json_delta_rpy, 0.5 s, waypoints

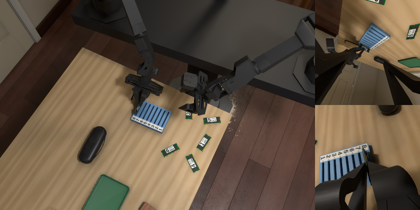R 427 -152 46, 56 -2 -83, -3 -100 0, 3. L 398 15 168, 18 -67 -72, 96 29 -3, 66. Camera 852 153 1162, -37 -19 -91, -40 92 -3

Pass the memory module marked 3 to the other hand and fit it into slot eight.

{"right": {"position": {"x": -1.0, "y": 0.6, "z": -5.8}, "rotation": {"roll": -0.3, "pitch": -0.3, "yaw": 0.3}, "grip": 0.00}, "left": {"position": {"x": 0.0, "y": 0.1, "z": 0.0}}}
